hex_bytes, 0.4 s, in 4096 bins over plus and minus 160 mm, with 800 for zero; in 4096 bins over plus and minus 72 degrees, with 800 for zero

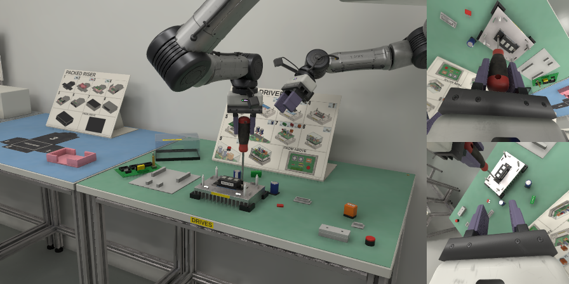R 221 243 1242, -59 69 -41, -36 23 91, 42. L 89 286 1123, 1 100 0, -100 1 4, 33. Base. Camera 1349, 0 28 96, 100 -1 0

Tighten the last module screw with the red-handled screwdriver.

8008008008008008008EE8067F680181080AD70CA0800800800
